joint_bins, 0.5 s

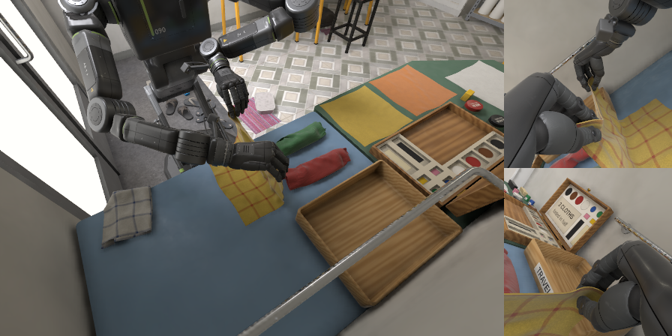R joints 62 13 -45 61 86 -39 -43, 675 28 153, 32 48 -81, 46 67 58, 0, tips 15 42 122, 21 54 125, 4 53 124, -13 51 121, -27 53 109. L joints 91 23 -119 135 -5 -102 113, 432 30 153, 64 -9 -76, -76 10 -65, 0, tips 16 -42 126, 22 -54 127, 4 -49 125, -12 -47 121, -28 -49 109. Torso joints 265. Base. Camera 948 -206 663, -50 28 -82, 52 85 -2

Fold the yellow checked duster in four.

127 125 128 125 128 130 126 0 128 128 128 128 128 128 128 128 128 128 128 128 128 128 128 126 131 124 128 123 129 129 1 128 128 128 128 128 128 128 128 128 128 128 128 128 128 128 128 128 128 128
